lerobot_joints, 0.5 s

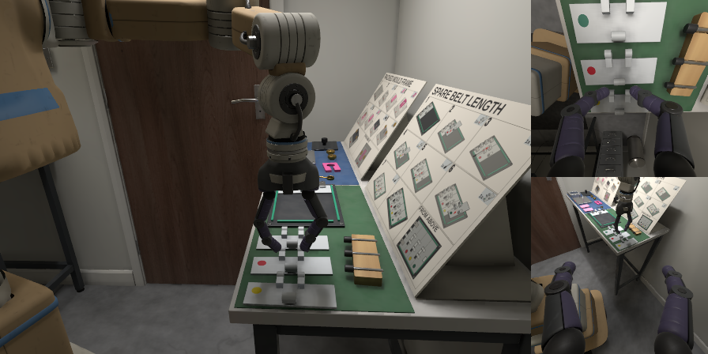R joints 33 59 -31 145 -50 -6 168, 313 -100 242, 27 85 -45, 96 -29 4, 126, tips 0 -74 146, 0 74 147. L joints 87 29 -101 79 -77 -1 -20, 449 271 57, 0 1 -100, 94 35 0, 29, tips 0 23 146, 0 -23 147. Torso joints 570. Camera 623 -168 347, -41 84 -34, 91 42 -6
{"right_j1.pos": 33.0, "right_j2.pos": 59.3, "right_j3.pos": -31.4, "right_j4.pos": 144.7, "right_j5.pos": -50.1, "right_j6.pos": -6.3, "right_j7.pos": 168.3, "right_grip.pos": 100, "right_thumb_x.pos": 0.0, "right_thumb_y.pos": -74.4, "right_thumb_z.pos": 146.1, "right_index_x.pos": 0.0, "right_index_y.pos": 73.6, "right_index_z.pos": 146.7, "left_j1.pos": 87.1, "left_j2.pos": 29.5, "left_j3.pos": -100.5, "left_j4.pos": 78.7, "left_j5.pos": -77.3, "left_j6.pos": -1.1, "left_j7.pos": -20.4, "left_grip.pos": 23, "left_thumb_x.pos": 0.0, "left_thumb_y.pos": 23.3, "left_thumb_z.pos": 146.0, "left_index_x.pos": 0.0, "left_index_y.pos": -22.6, "left_index_z.pos": 146.6, "t1.pos": 570.2}

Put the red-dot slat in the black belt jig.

{"right_j1.pos": 33.2, "right_j2.pos": 59.3, "right_j3.pos": -31.4, "right_j4.pos": 144.8, "right_j5.pos": -50.2, "right_j6.pos": -6.3, "right_j7.pos": 168.5, "right_grip.pos": 100, "right_thumb_x.pos": 0.0, "right_thumb_y.pos": -74.4, "right_thumb_z.pos": 146.1, "right_index_x.pos": 0.0, "right_index_y.pos": 73.6, "right_index_z.pos": 146.8, "left_j1.pos": 87.2, "left_j2.pos": 29.9, "left_j3.pos": -100.5, "left_j4.pos": 79.6, "left_j5.pos": -77.3, "left_j6.pos": -1.3, "left_j7.pos": -19.9, "left_grip.pos": 23, "left_thumb_x.pos": 0.0, "left_thumb_y.pos": 23.9, "left_thumb_z.pos": 146.4, "left_index_x.pos": 0.0, "left_index_y.pos": -22.9, "left_index_z.pos": 146.7, "t1.pos": 569.7}
